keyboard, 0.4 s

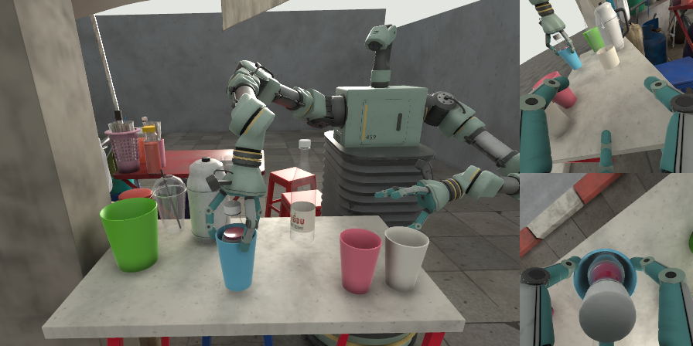R -56 321 537, -16 96 -23, -41 14 90, 76, tips 0 -48 147, 39 23 147, -38 23 146. L 356 361 742, -96 26 -8, -11 -10 99, 119, tips 0 68 146, 59 -33 147, -58 -34 147. Camera 459, -1 32 95, 100 2 0

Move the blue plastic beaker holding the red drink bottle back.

R> d1 f20 w1 i1 x15
